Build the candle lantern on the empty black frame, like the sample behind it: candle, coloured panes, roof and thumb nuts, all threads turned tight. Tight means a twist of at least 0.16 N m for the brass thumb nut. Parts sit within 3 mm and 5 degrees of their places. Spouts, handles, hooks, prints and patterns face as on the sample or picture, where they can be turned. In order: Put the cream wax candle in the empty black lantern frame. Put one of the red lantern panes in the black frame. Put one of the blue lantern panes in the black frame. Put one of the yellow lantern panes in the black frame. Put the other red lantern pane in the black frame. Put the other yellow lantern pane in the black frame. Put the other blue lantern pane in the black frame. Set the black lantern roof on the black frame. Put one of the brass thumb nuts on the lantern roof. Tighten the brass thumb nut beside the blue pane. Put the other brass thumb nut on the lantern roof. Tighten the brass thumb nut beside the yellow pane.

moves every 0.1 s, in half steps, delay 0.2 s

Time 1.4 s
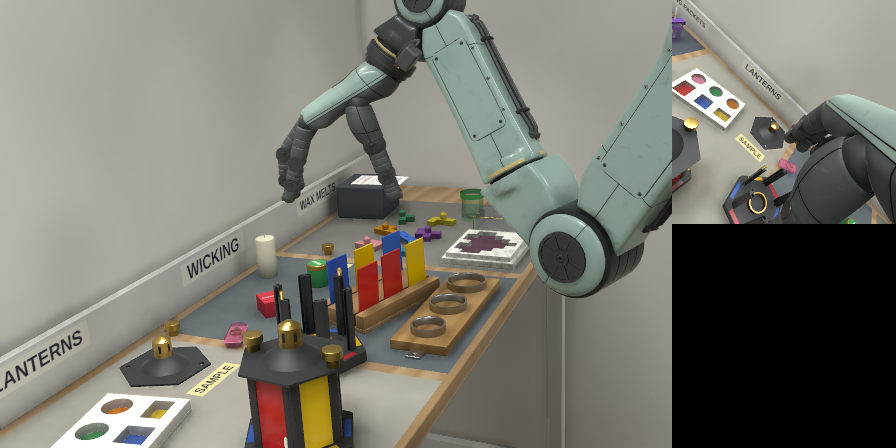C517 R496571514500600500404500526115t519487648i527625649m505626650r484626645e563581473

hold
R493500500500502500500t500503501i500496501m500496500r500496500
R482500502500508500500t500507501i500493501m500493500r500493500
R466500502500514500500t500510501i500491500m500490500r500490500
R447500505500522500500t500511500i500491500m500490500r500490500
R436500507500526500500t500510500i500490500m500489500r500490500
R435500506501526502500t500510500i500490500m500489500r500490500
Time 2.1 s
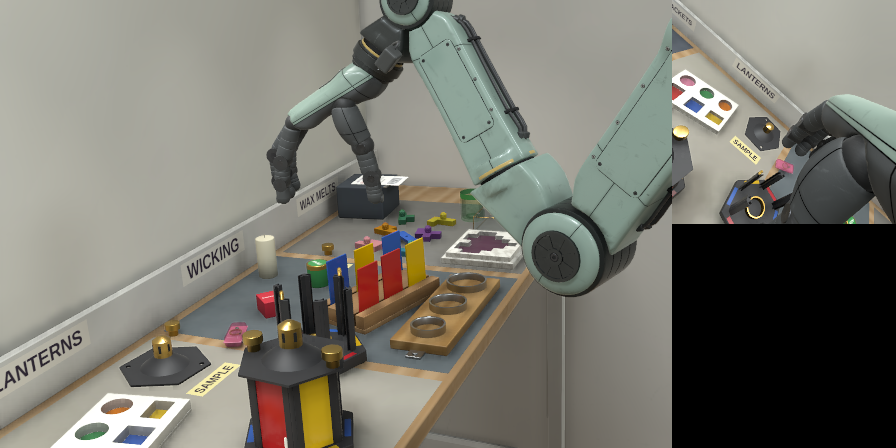C517 R489571515500600500407500537097t520498649i527614650m505615650r484615645e559580472

R447498505501522502500t500510500i500489500m500489500r500489500
R464498504503516501500t500511500i500490500m500489500r500489500
R479498501503508501500t500510500i500490500m500489500r500489500
R493500500t500510500i500490500m500490500r500490500
Rt500503500i500495500m500495500r500495500
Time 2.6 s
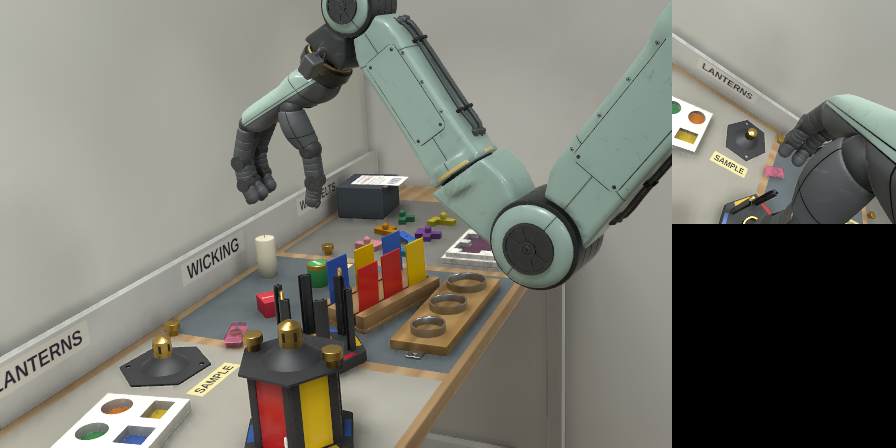C517 R476571516500600500415500552064t520514649i527597650m505597650r484598645e551577470

Rt500502500i500496500m500497500r500497500
Rt500503500
Rt500501500
Rt500508499i500495499m500497499r500499500 B502500497
Rt500501500i500499500m500499500 B507500489
Ri500501500 B514500478
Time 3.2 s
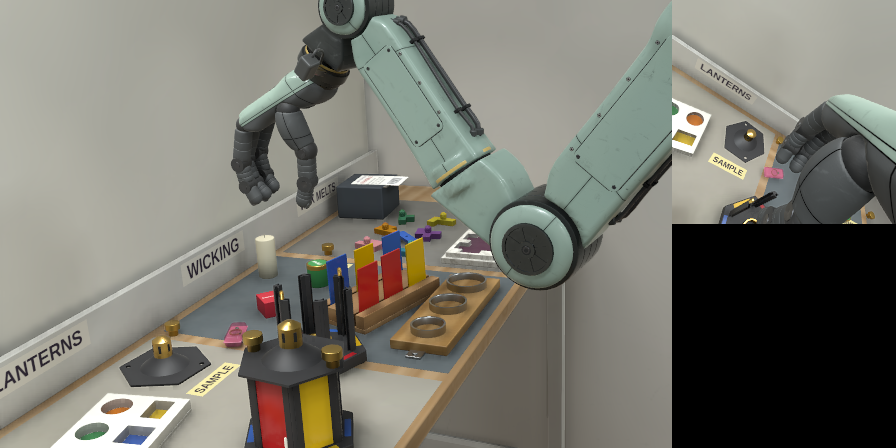C517 R476571516500600501415500552051t520520649i527590650m505591650r484592645e551577470

R498502504t500498500 B522499467
Rm500501500 B528499458
B532499452
B536498446
R501500502500502500500 B539498440
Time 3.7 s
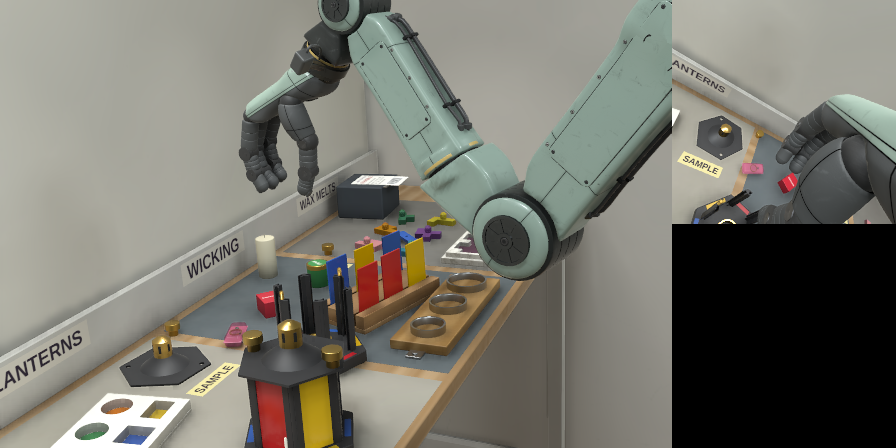C517 R477571536500600501421500562049t520522649i527590650m505591650r484591646e545577483

R502500503 B540498440
B540498440
B539498441
B536498445
B532498451
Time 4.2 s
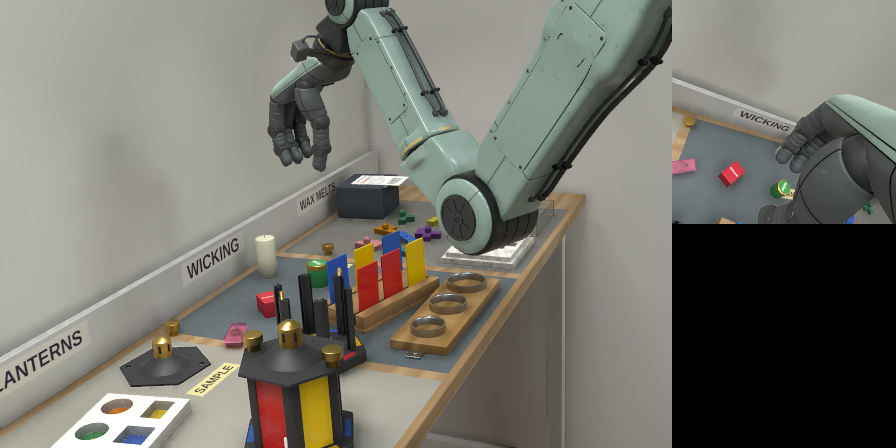C517 R485571574500600500438500579050t520522648i527590650m505591650r484591646e539577507

B527499459
R501498497 B521499469
R498498497 B515499478
B508499488
R500498496
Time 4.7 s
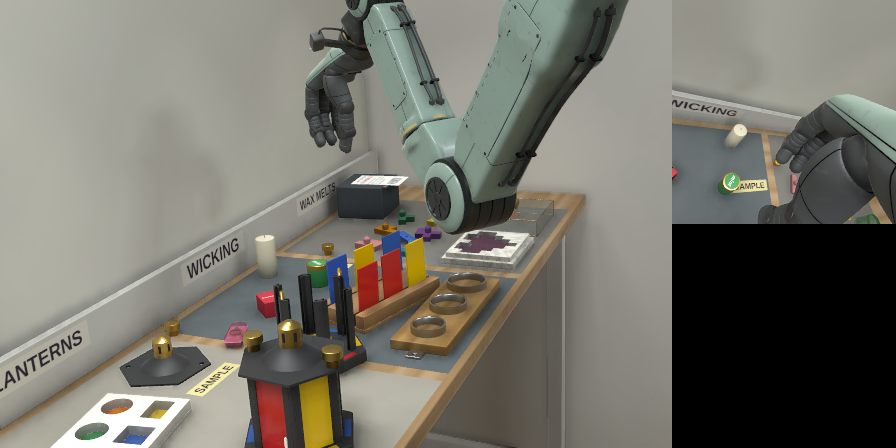C517 R495571599500600500452500588050t520522648i527590650m505591650r484591646e538577522

hold
hold
hold
hold
Ri500501500 B500500500
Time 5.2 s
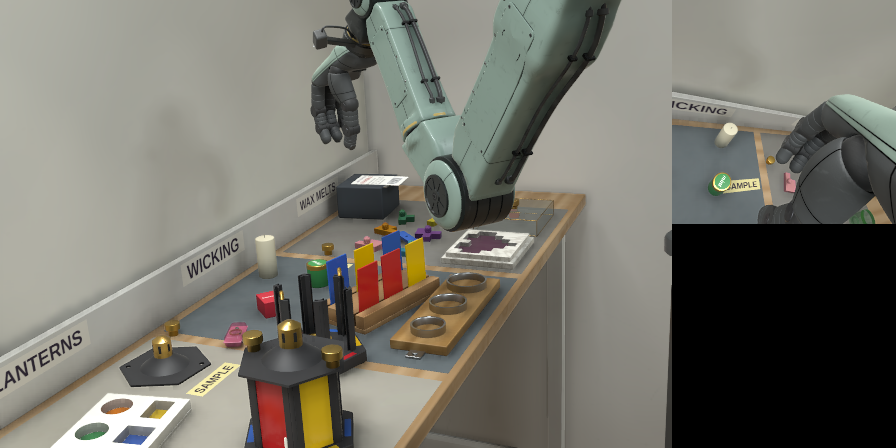C517 R496571600500600501453500588050t520522648i527590650m505591650r484591646e538577523

Rt500496501i500506501m500495498r500499500
Rt499486502i497517502m501477485r500483493
Rt500475501i495523501m501468466r501462470
Rt500474499i493526497m502470449r502460448
Rt500480497i495518496m501485463r501479451
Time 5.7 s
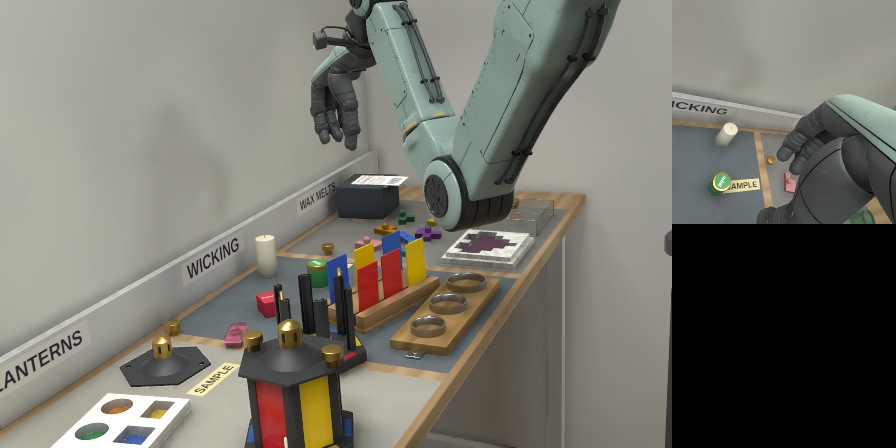C517 R496571600500600500453500588057t519512650i525603652m506574640r484579641e538577523

Ri497509497m501496478r501495470
Rt500496499m501500491r501499489
Rr501500493
hold
Rr500501497
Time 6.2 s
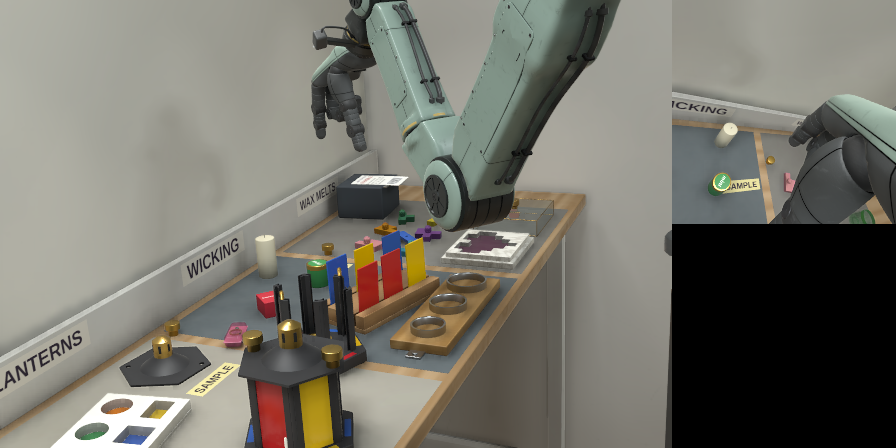C517 R496571600500600500453500588082t519487648i519625648m508553591r486547584e538577523

Rt500501500i500492502
R492506505500504500500t500504501i500489502
R481516515500508500500t500507501i500487501
R463528528500512500500t500509501i500489500
R446542539500518500500t500511500i500490500
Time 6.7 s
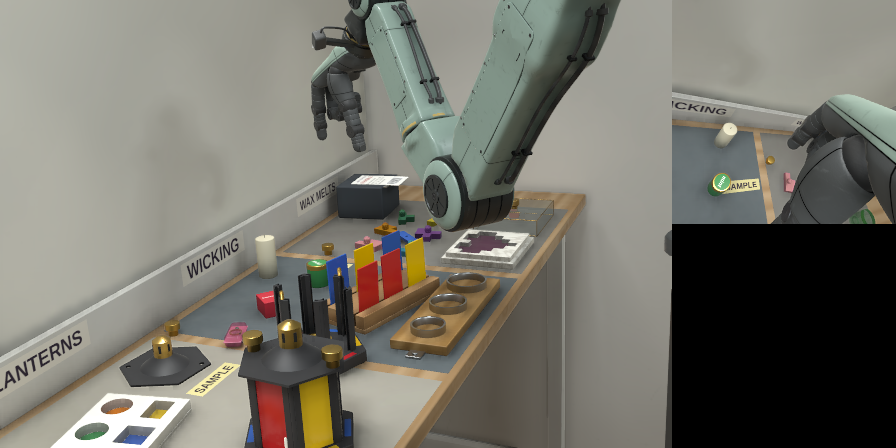C517 R495572601500600500455500589075t519490648i519615650m508553590r486548580e537577523

R436548545500524500500t500511500i500490500
R434550549503526501500t500511500i500489500
R434552549503524501500t500510500i500489500
R434552549503524501500t500511500i500495500
R436548548503524501500t500510500i500495500
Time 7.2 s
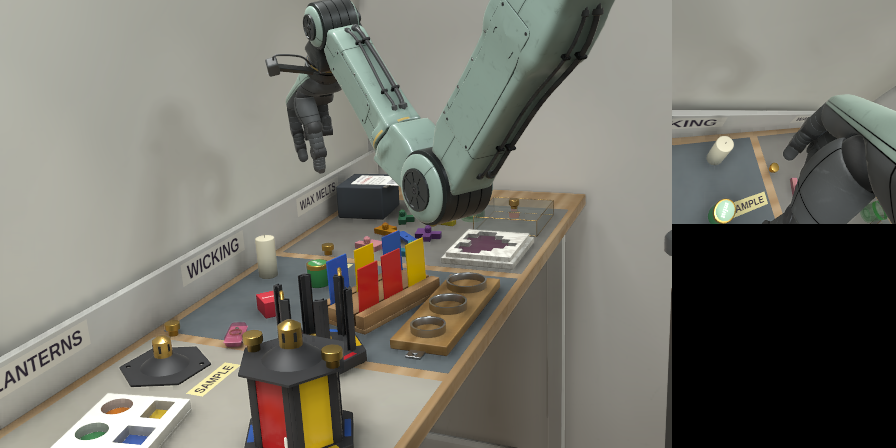C517 R477586614501600499476501597046t519509649i519596650m508553590r486548580e528572524

R439548546503522501500t500510500
R443548541503520501500t501504499i501492499m500500499r500500499
R450550536501518502500t500499500i500499500m499500500r500500499
R460554527502516503500t501500500r500499500
R476564518504510502500t500505500i500496500m500499500r501500500
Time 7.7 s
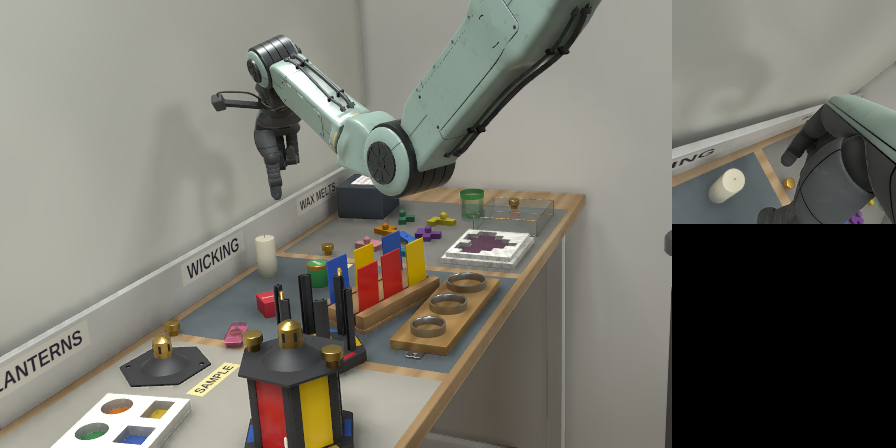C517 R462598625501600499494501600031t520520648i520588649m508553589r486548579e517561530

R488564510503504501500t501516498i502485498m501500497r500501497
R495548503t500501500i500501500m501500500r500501500
R500528500m500500501r500500501
Rt499493501
Ri499503500
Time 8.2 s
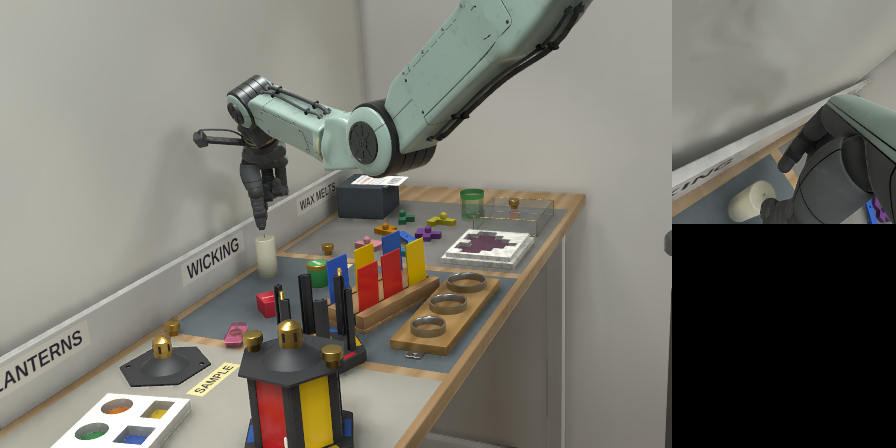C517 R457613629500600499500501600023t520526648i521585649m508552588r487549578e514559531

R500500500
hold
R500502500
R501506497
R500512496
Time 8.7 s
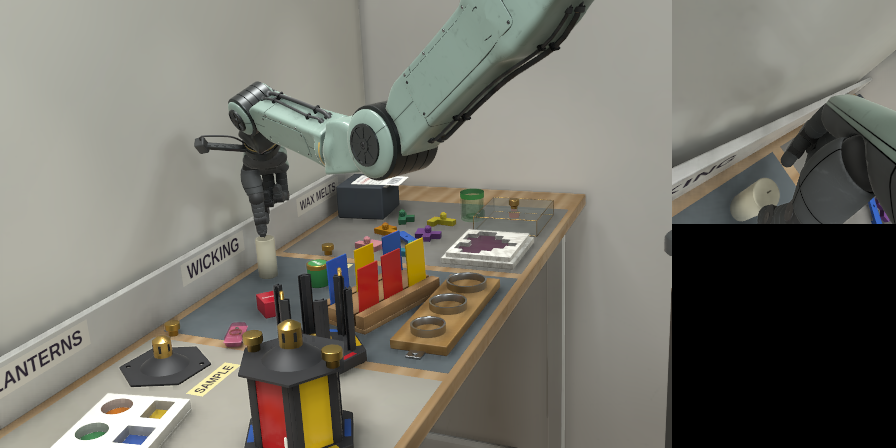C517 R457614629500600500500500600030t519521649i519590650m508552589r487549579e515559531

R498522494500502500500
R500528496
R499532498
R500530500t500503500i500498500
R500520500t500506500i500496500
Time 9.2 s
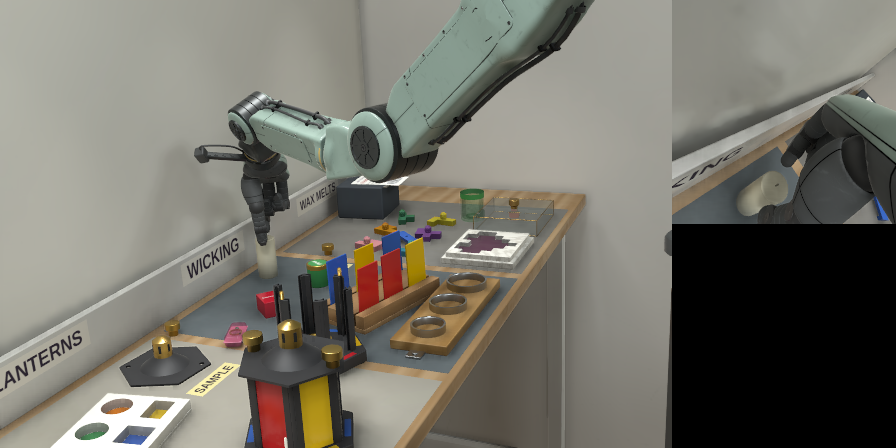C517 R457619628500600500501500600030t519521649i519590650m508552589r487549579e515560530

R500510500t500502500i500499500
R500504500i500499500
hold
hold
Rt500503500i500498500
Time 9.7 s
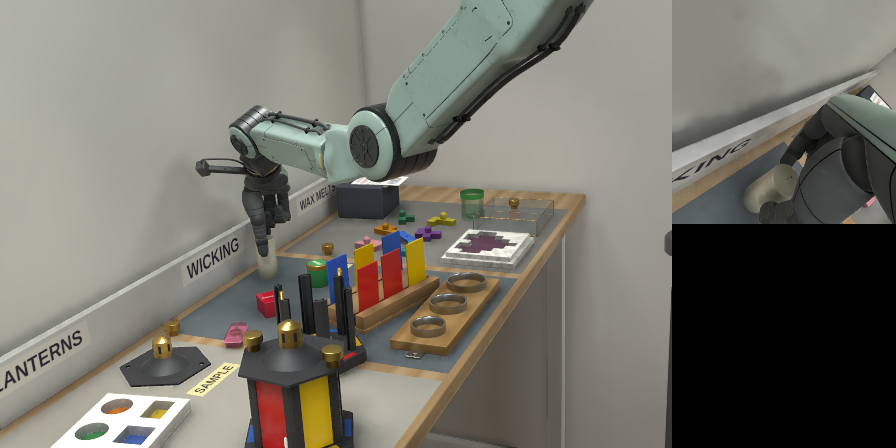C517 R457624628500600500501500600027t519524649i520588650m508552589r487549579e514560530

Rt500505500i500496500
Rt500505500i500496500
Rt500505500i500496500
Rt500504500i500496500
Rt500504500i500496500
Rt500500499i500499500
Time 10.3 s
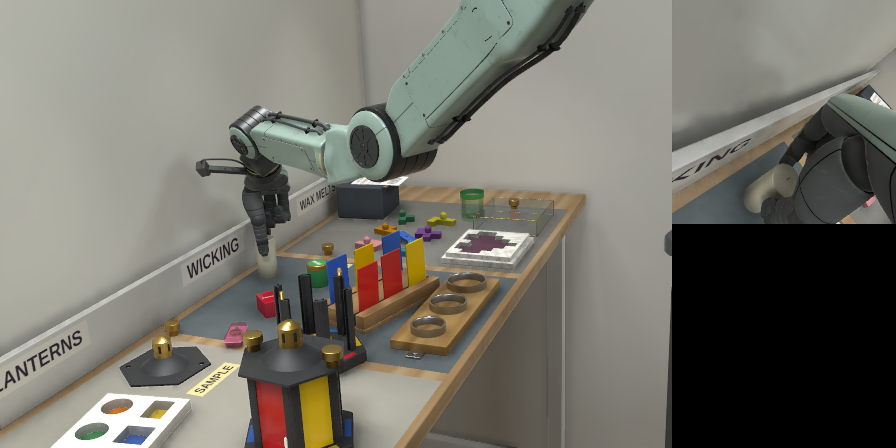C517 R457624628500600500501500600017t520531649i520583650m508552589r487549579e514560530

Rt500505499i500495499m500500499r500500499
Rt501511497i502489497m500500497r500500496
Rt501515496i502485496m500500496
R500496500m500500496r500500496
R500486500t501514497m500500496r500500497
R500470500500496500500m500500496r500500497
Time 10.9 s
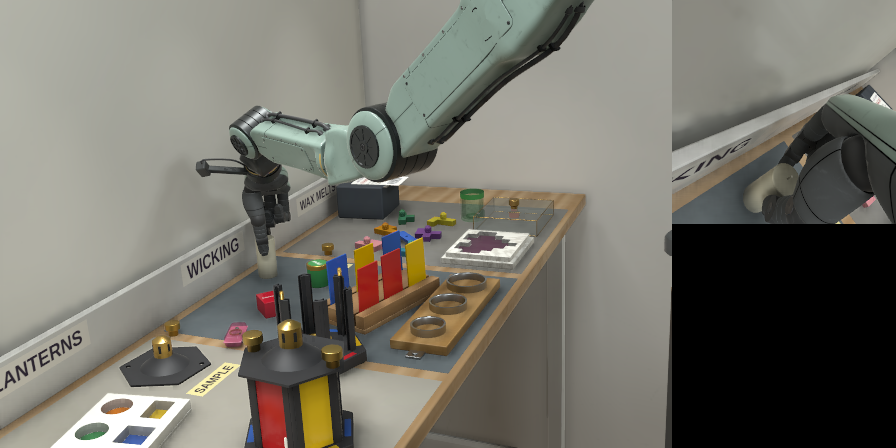C517 R457624628500600500501500600015t520532648i520581650m508552586r487549576e514560530

R500446500500492500500m500500496r500500497
R500422500500490500500m500500496r500501497
R500406500500486500500m500500496r500501497
R501402497500482500500
R502404492500482500500m500501498r499501498
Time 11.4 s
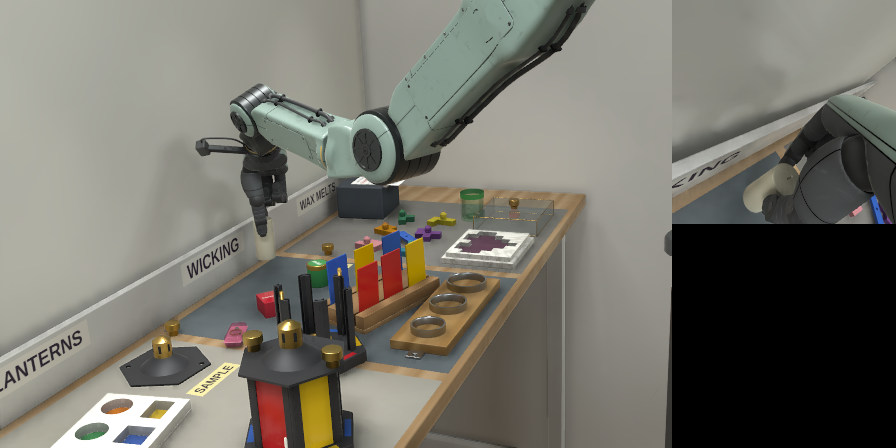C517 R457609628500600500495500600015t520532648i520581649m508552579r487549571e516561530

R507420477499482498500
R513446454499482498500
R519472429498482501500m500501499r500501499
R523488412498482501500
R525498401499482498500
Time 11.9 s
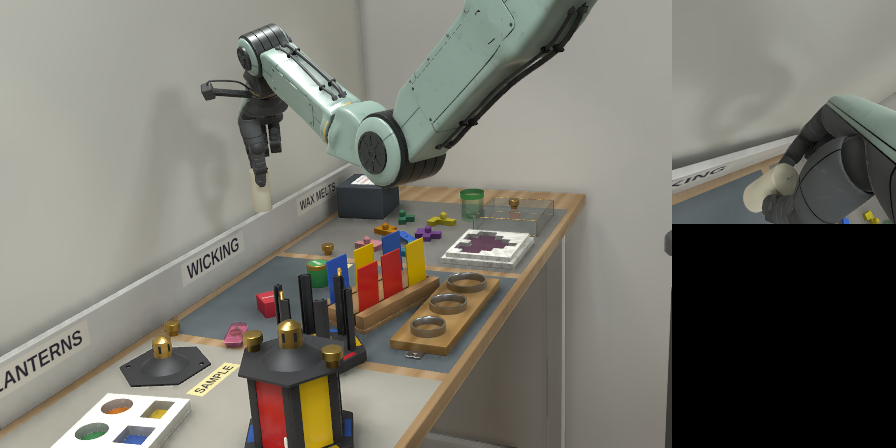C517 R459589620500600501478499597016t520532648i520581649m508553577r486551568e519566526

R526502399497482499500
R526502399497482499500
R527502400496482498500
R526502399496482498500
R526502399497482499500
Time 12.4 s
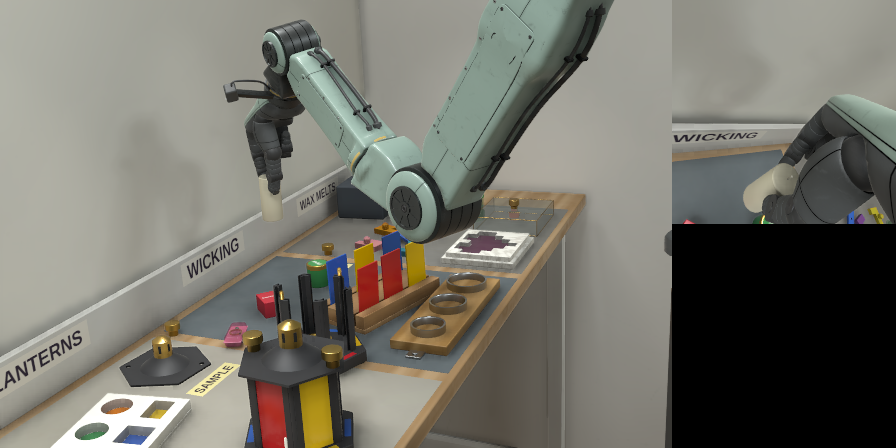C517 R467587591500600501460499592016t520532648i520581649m508554576r486551568e529581510

R526502399497482499500
R527502397497482499500
R526502399497482499500
R527502400497482499500
R527502400497482499500
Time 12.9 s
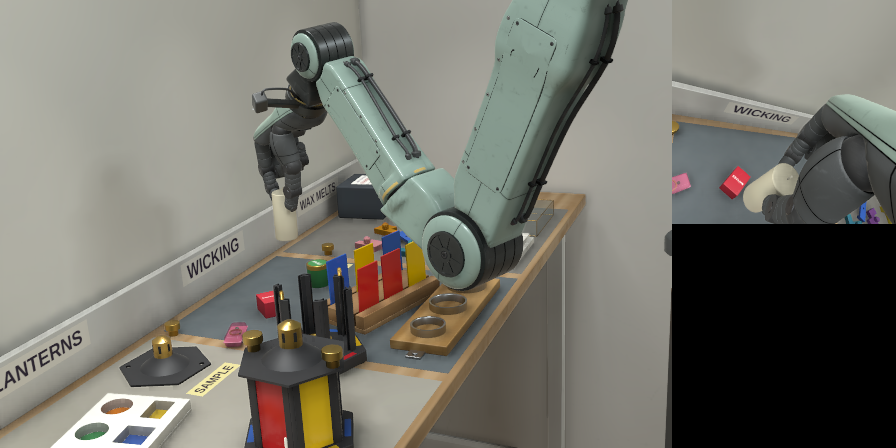C517 R474587565499600501446499584016t520532648i520581649m508554576r486551568e539590494

R525502401498482497500
R523504412498484497500
R518510432497486499500
R511514458
R504514481497496499500
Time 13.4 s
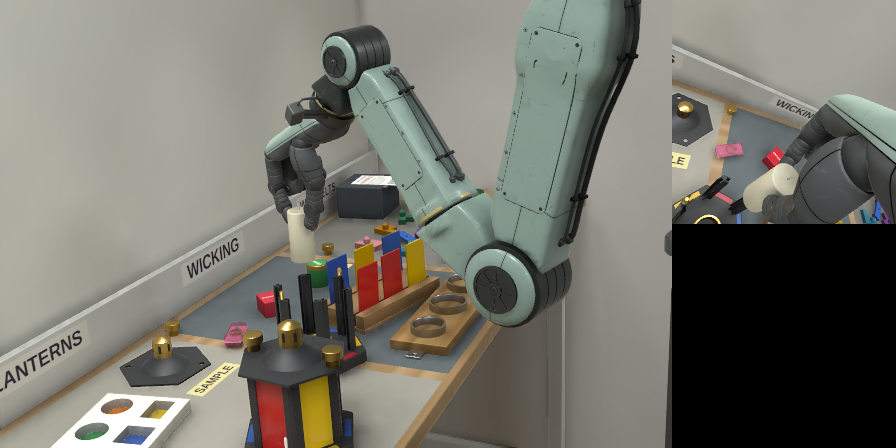C517 R482588538500600501432499574016t520532648i520581649m508554576r486551568e550594480

R501512494
hold
hold
hold
R499504498
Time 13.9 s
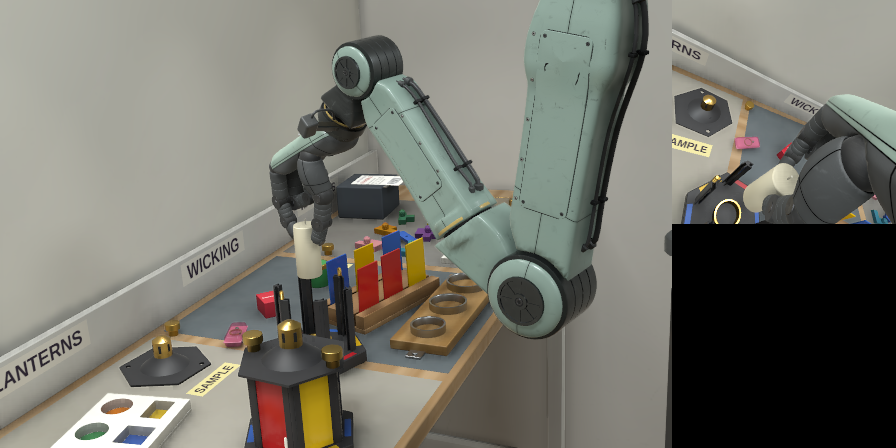C517 R482591536500600500431500572016t520532648i520581649m508554576r486551568e552595478

R499510498
R502524499
R503536498
R502548496
R501558497
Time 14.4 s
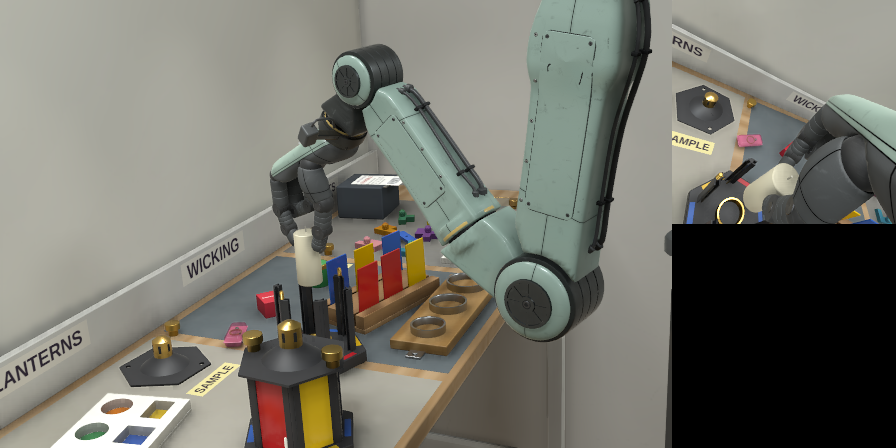C517 R483596535500600500431500572016t520532648i520581649m508554576r486551568e555595475

R500562500
R500562500
R500554500
R500542500
R500528500
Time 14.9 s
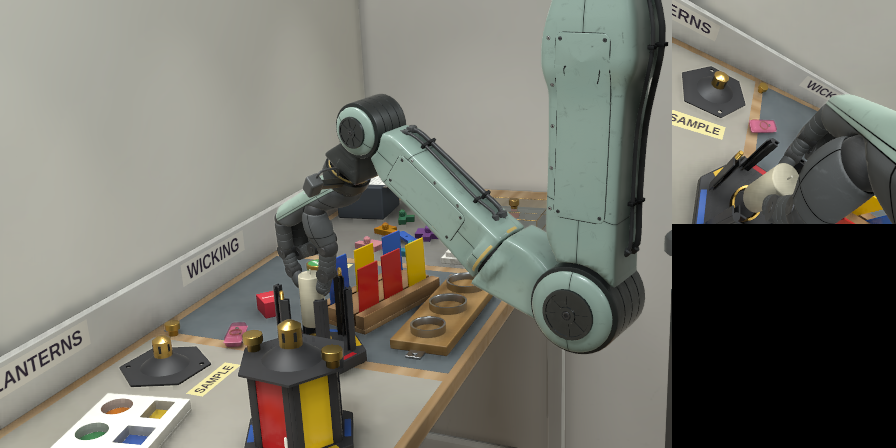C517 R483612535500600500431500572016t520532648i520581649m508554576r486551568e564596467

R500518500
R500514500
R500514500
R500510500
R502506499
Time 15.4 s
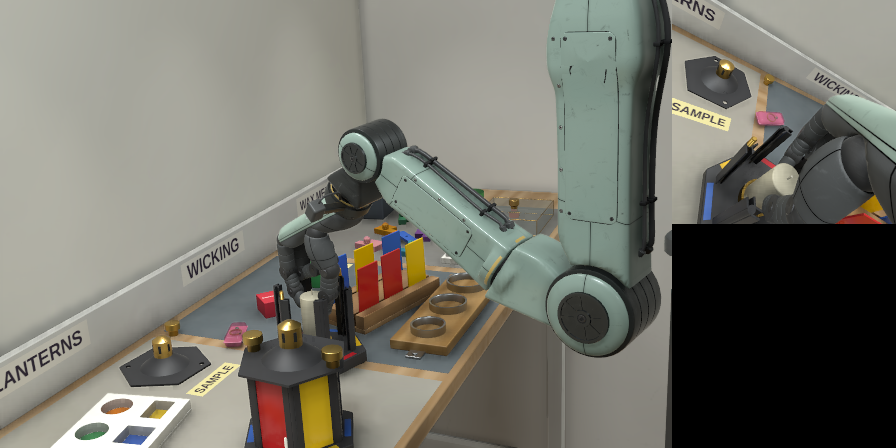C517 R483618535500600500431500572016t520532648i520581649m508554576r486551568e566596465

R500504500
hold
R500500500
hold
Rt501511498i501490498
R500502500t500504499i500497499
Rt500499500i500501500
hold
Rt500499500
Rt500499500i500501500
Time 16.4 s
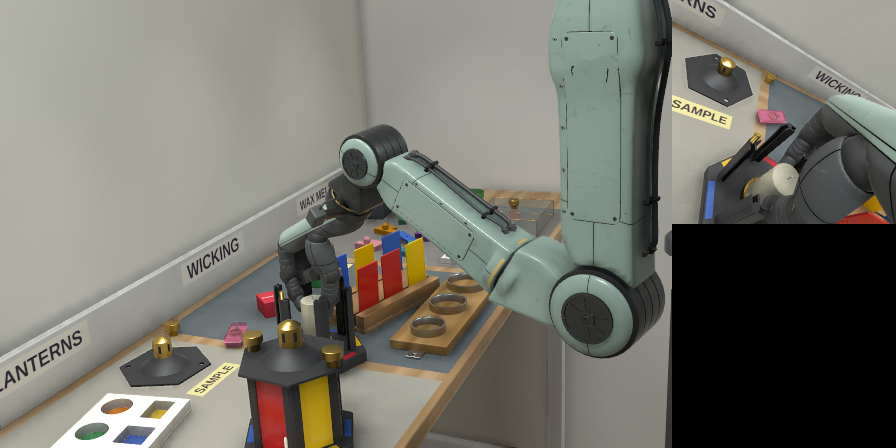C517 R483619535500600500431500572018t520531649i520583650m508554576r486551568e567596465

Rt500497500i500503500
R500494500t500492500i499507500m500499504r500499503
R500484500t500493500i500505500m500500507r500498507
R500472500t500496500m500500507r500497508
R500460500m500500507r500499507
R500448500m500499506r500499505
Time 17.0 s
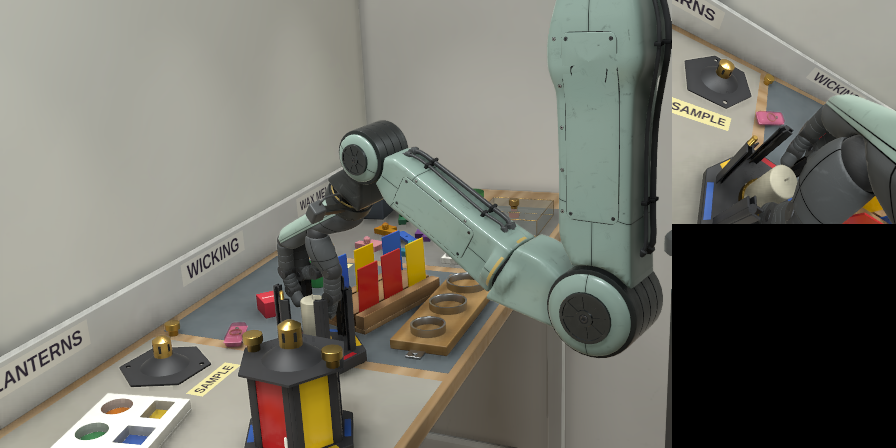C517 R483616535500600500431500572029t519523648i520589650m508554582r486549574e566596466

R500442500t500503500m500499505r500500504
R500432500t500506500i500496500
R500428500t500509500i500492500
R498442501t500510500i500490500
R498462501t500510500i501490500
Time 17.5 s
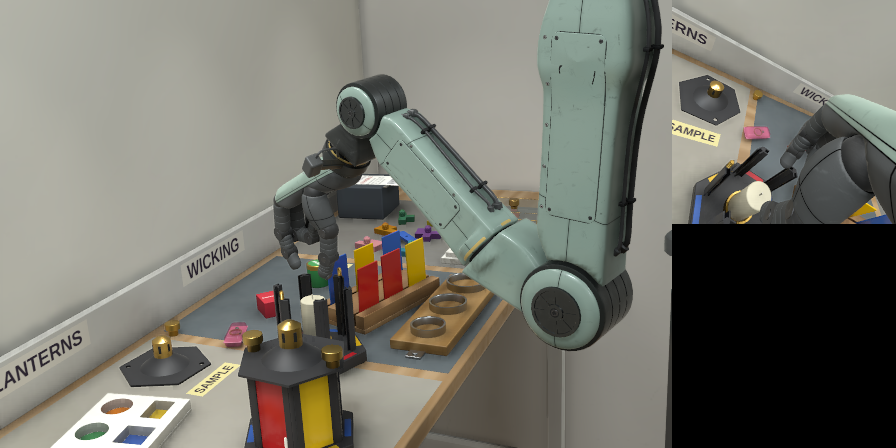C517 R483599535500600500431499573021t519529649i520586650m508552589r486548580e558596473

R500482500t500499500i500499500
Rt501504499i501495499m500500499r500500498
Rt500501500i500499500m500500501r501500500
Rt500503500i500497500
Rt500502501i500498501r500500501
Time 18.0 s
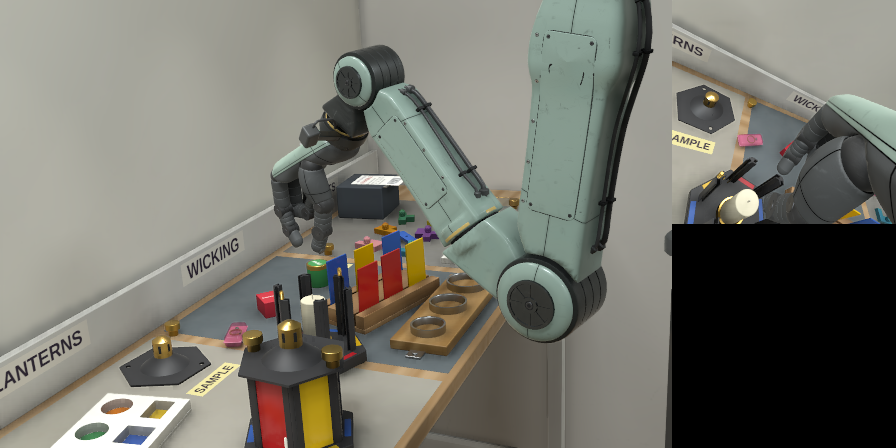C517 R483594535500600500431500572008t520537648i521577649m508552589r487548579e554595476

Rt500499500i500499500
Rt500505499i501495499m500500499r500500499 B495500507
R500498500t500501500i500499500m499500500r500500499 B486500520
Rt500503500i500498500 B477499535
R503496493t501507498i501493498m500500497r500500498 B470499546
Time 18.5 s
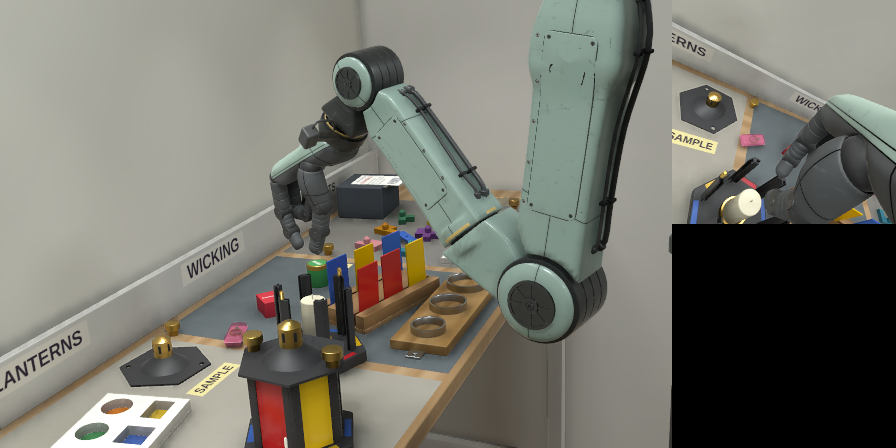C517 R482594531500600500429500571003t520540648i521573649m508552589r487548579e555595473

Rt500499500i500500501m501500500r500500501 B466498550
Ri499502501m500500501 B465498551
Ri499504501 B469499545
B475499535
B484500524
